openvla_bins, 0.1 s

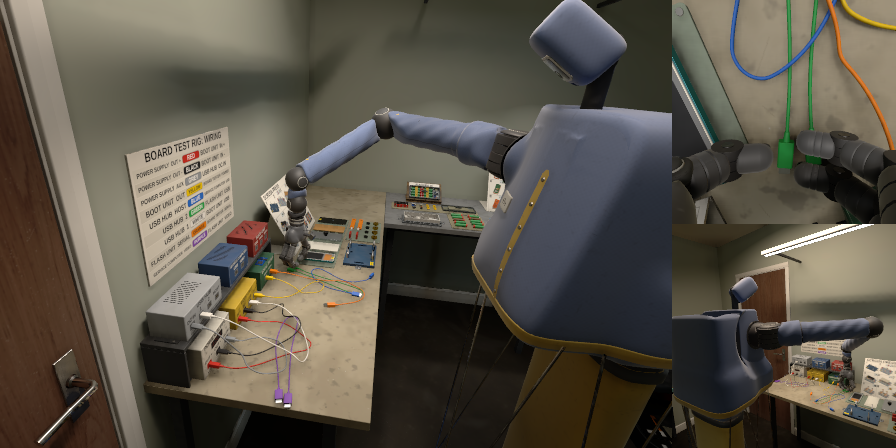R -163 162 1451, -5 92 38, -54 30 -79, 18, tips 0 -21 159, 15 20 160, -15 20 160. Base. Camera 739, 5 -92 -38

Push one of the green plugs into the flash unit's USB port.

128 131 130 128 128 128 30 128 128 128 128 128 128 128 128 128 128 128 128
